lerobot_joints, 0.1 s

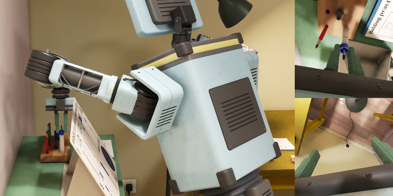R joints 113 74 -78 104 91 -99 30, 461 -441 175, -1 0 -100, 0 100 0, 110. L joints 137 37 -121 98 -72 84 13, 486 242 124, -19 16 -97, -65 -76 0, 18. Torso joints 405. Base. Camera -867 1301 762, 63 -72 -29, -75 -66 3
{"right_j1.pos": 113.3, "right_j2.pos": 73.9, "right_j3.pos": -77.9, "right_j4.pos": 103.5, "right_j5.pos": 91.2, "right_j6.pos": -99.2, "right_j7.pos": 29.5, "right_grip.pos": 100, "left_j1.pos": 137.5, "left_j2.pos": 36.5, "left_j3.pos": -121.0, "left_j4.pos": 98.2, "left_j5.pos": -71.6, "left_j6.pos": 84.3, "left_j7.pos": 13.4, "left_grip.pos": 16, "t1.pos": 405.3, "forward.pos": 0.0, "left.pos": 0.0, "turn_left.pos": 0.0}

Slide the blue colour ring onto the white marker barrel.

{"right_j1.pos": 113.3, "right_j2.pos": 73.9, "right_j3.pos": -77.9, "right_j4.pos": 103.5, "right_j5.pos": 91.2, "right_j6.pos": -99.2, "right_j7.pos": 29.5, "right_grip.pos": 100, "left_j1.pos": 137.1, "left_j2.pos": 36.5, "left_j3.pos": -121.1, "left_j4.pos": 98.2, "left_j5.pos": -71.9, "left_j6.pos": 84.0, "left_j7.pos": 13.5, "left_grip.pos": 0, "t1.pos": 405.3, "forward.pos": -0.1, "left.pos": 0.0, "turn_left.pos": 0.0}
